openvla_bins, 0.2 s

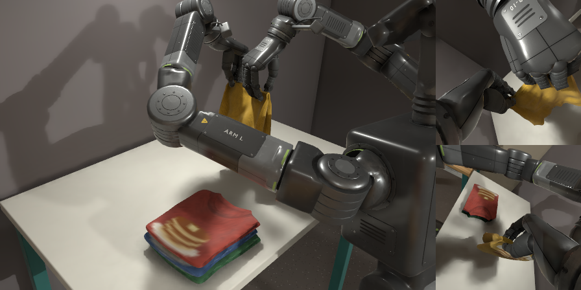R 110 -126 957, 5 85 52, -88 28 -38, 4, tips 13 35 124, 21 55 125, 4 55 125, -13 51 122, -27 51 110. L 49 -175 1045, 5 85 52, -83 32 -46, 0, tips 17 -33 125, 25 -48 125, 3 -49 125, -13 -47 122, -27 -49 109. Base. Camera 629, 3 -88 -48

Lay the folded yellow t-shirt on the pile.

127 128 129 128 128 128 0 128 128 128 128 128 128 128 128 128 128 128 128 128 128 128 127 128 129 128 128 128 0 128 128 128 128 128 128 128 128 128 128 128 128 128 128 128 121 125 134
